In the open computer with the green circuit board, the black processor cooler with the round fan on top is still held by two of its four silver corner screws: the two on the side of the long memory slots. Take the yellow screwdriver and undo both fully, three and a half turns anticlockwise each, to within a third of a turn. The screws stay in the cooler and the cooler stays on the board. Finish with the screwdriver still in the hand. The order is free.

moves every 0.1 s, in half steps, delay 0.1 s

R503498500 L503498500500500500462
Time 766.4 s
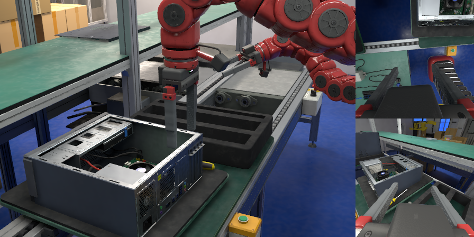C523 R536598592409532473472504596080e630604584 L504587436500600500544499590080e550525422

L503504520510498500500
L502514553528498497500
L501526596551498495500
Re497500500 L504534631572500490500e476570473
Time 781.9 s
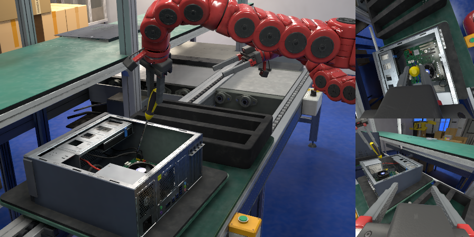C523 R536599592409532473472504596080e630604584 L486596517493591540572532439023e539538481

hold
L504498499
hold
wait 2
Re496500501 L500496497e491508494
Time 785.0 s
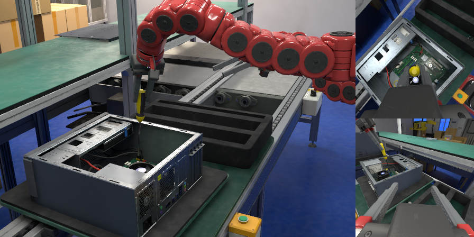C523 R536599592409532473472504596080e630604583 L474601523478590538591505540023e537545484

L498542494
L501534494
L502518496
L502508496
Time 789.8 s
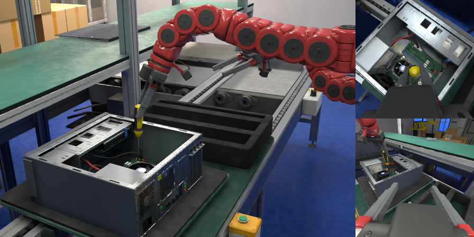C523 R537599592409532473472504596080e630604583 L473610522457590493476497597023e549549508

hold
L500496497500520500500e500500490
L499496498500542500500
L496496501496574498500
L494498502495596496500
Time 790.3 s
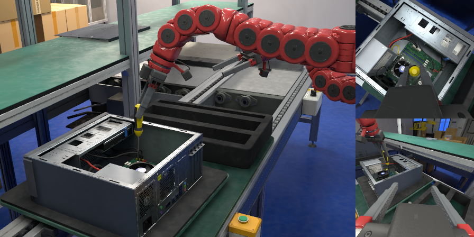C523 R536599592409532473472504596080e630604583 L472609522456590498489496599023e550551505

L496500501493614498500
L497498500496620501500
L504496499496624505500
L510494497499620508500
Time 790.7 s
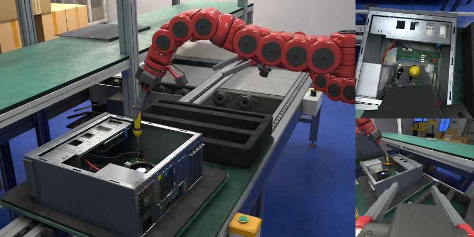C523 R536599592409532473472504596080e630604583 L472610522463591519547500588023e544553493

L512496496500604507500
L510496497501584504500
L506496498500552503500
hold
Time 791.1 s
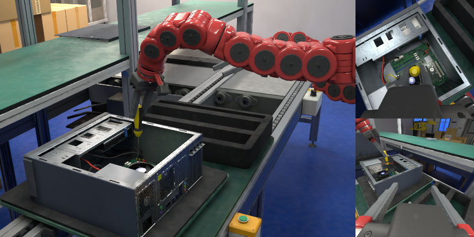C523 R537599592409532473472504596080e630604583 L473610522476590536586503550023e537551483

L503496498498510501500
hold
L503496498
hold
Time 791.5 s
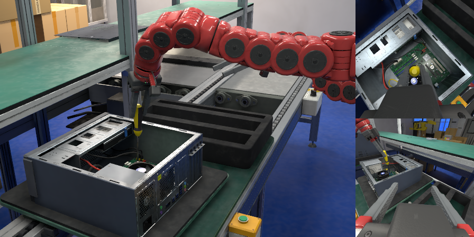C523 R536599592409532473472504596080e630604583 L473609522478590537590504543023e536550483

hold
hold
L503498500
hold
hold
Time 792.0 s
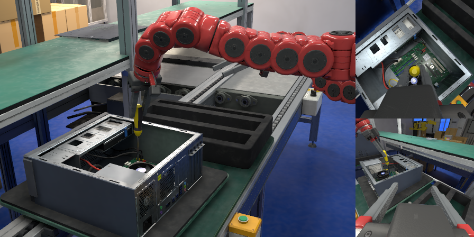C523 R536599592409532473472504596080e630604583 L473609522478590537590504543023e536550483

L504498499
hold
hold
hold
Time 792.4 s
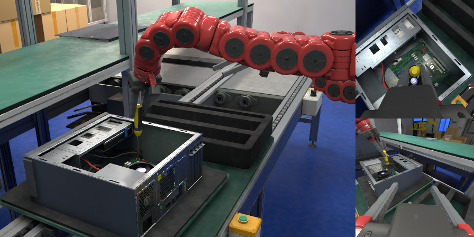C523 R536599592409532473472504596080e630604583 L473609522478590537590504543023e536550483

L503500498503500500500
L502504496
L502508496
L500510497
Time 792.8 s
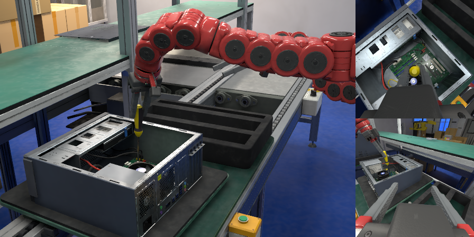C523 R536599592409532473472504596080e630604583 L473610522478590538590503543023e536552482

L502512499
L502514499500498500500
L502514499500488500500
L502514499502476499500
